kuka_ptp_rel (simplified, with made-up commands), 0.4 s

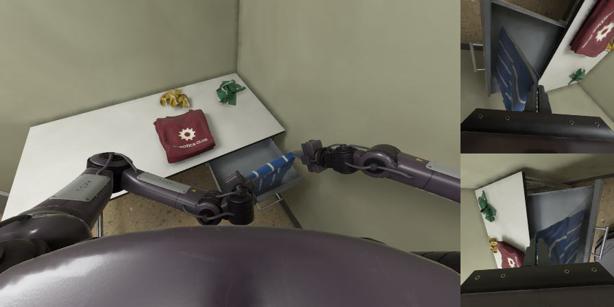R joints 90 87 -120 122 -22 -16 -6, 470 -280 1016, 58 28 -77, -69 -34 -64, 2. L joints 54 22 -109 123 23 -94 32, 358 -47 1016, 68 -9 -73, 62 60 51, 2. Torso joints 869. Base. Head 0 57. Camera 124 -2 1566, 54 0 -84, 0 -100 0

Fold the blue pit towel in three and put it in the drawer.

R: PTP_REL {A1 -3.14, A2 -3.55, A3 -1.39, A4 -2.88, A5 5.37, A6 -0.94, A7 -0.62}
R: GRIP(4.5)
L: PTP_REL {A1 -1.86, A2 0.16, A3 -0.07, A4 -3.10, A5 -0.15, A6 2.06, A7 -0.33}
L: GRIP(0.0)
